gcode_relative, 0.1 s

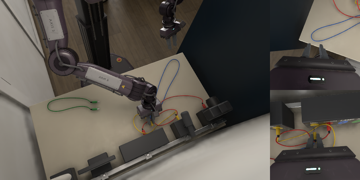R 621 -134 58, 48 -13 -87, -26 -97 0, 10. L 365 236 105, 50 0 -86, 0 -100 0, 30. Base. Camera 685 -377 975, -25 29 -92, 62 78 8

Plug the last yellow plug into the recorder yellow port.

T1 G91 G1 X3.0 Y-1.2 Z-0.8 A0.0 B0.1 C-0.5 S0.5
